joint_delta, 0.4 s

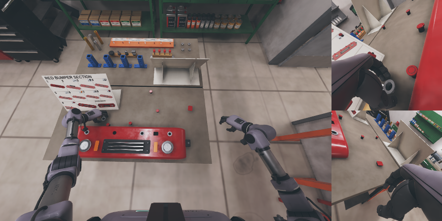R joints -20 49 114 58 -50 -22, 391 -391 142, 3 1 -100, 82 57 3, 40, tips 15 19 124, 23 74 126, 5 75 125, -11 40 66, -27 38 59. L joints 20 33 51 71 -62 -77, 480 492 20, 2 -1 -100, -75 66 -2, 45, tips 15 -17 124, 23 -77 126, 5 -76 126, -11 -40 66, -27 -38 59. Torso joints 668. Base. Head 0 69. Camera 216 0 875, 36 0 -93, 0 -100 0

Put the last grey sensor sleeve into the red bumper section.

R500500500501500500499t500500500i500500500m500500500r500500500l500500500 L501500498499501498489t500494500i499507500m500506500r500500500l500500500 B500500500
